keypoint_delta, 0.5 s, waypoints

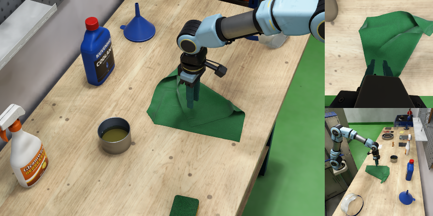R 41 1091 976, 0 100 -1, 50 0 86, 23. Camera 1164, -3 75 66, 100 4 0

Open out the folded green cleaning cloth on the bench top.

R512548488502500498497500501
